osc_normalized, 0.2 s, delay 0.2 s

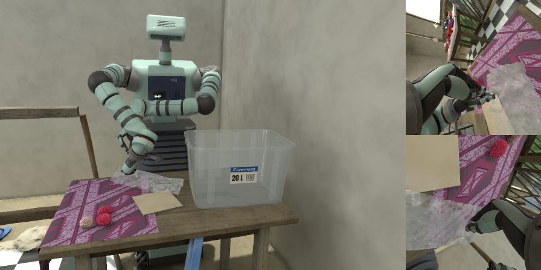R 454 -187 688, -80 15 -58, 23 -81 -53, 0, tips 11 34 105, 14 42 105, 6 38 53. L 406 -197 764, 42 20 -89, -47 88 -2, 0, tips 12 -37 103, 18 -43 106, 3 -42 106. Camera 1529 -192 1109, -93 26 -24, 26 97 2

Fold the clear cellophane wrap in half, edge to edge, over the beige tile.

[0.000, 0.000, 0.000, 0.000, 0.000, 0.000, 1.00, 0.000, 0.000, 0.000, 0.000, 0.000, 0.000, 0.000, 0.000, 0.000, -0.029, 0.133, 0.029, -0.088, -0.026, 0.019, 1.00, 0.000, 0.000, 0.000, 0.000, 0.000, 0.000, 0.000, 0.000, 0.000]
